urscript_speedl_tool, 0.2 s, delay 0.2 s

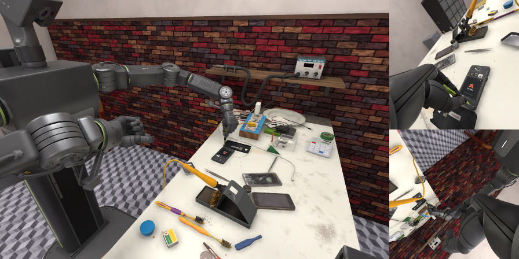R -103 242 405, 89 24 40, -46 29 84, 16, tips 14 20 91, 14 59 92, 5 37 62, -8 34 56, -18 33 50. L 154 479 823, -10 99 -9, -34 6 94, 0, tips 15 -29 104, 14 -46 106, 5 -38 53, -8 -34 48, -17 -32 45. Camera 558, 0 48 88, 100 0 0

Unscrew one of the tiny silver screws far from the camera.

speedl(in_tool([0.000, 0.000, 0.000, 0.00, 0.00, 0.00]), a=5) # right
rq_move(206) # right
set_thumb([0.000, 0.000, 0.000]) # right
set_index([0.000, 0.000, 0.000]) # right
set_middle([0.000, 0.000, 0.000]) # right
set_ring([0.000, 0.000, 0.000]) # right
set_little([0.000, 0.000, 0.000]) # right
speedl(in_tool([-0.003, 0.010, 0.002, 0.15, -0.07, -1.24]), a=5) # left
rq_move(255) # left
set_thumb([0.000, 0.000, 0.000]) # left
set_index([0.000, 0.000, 0.000]) # left
set_middle([0.000, 0.000, 0.000]) # left
set_ring([0.000, 0.000, 0.000]) # left
set_little([0.000, 0.000, 0.000]) # left
